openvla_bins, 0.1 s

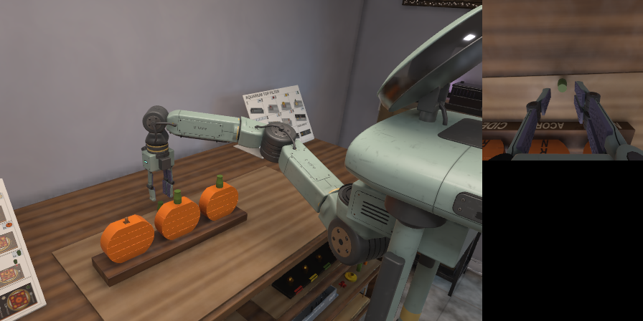R -259 103 1134, -5 91 41, 73 -25 64, 42. Base. Camera 654, 6 -91 -41

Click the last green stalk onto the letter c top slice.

128 128 128 128 128 128 88 128 128 128
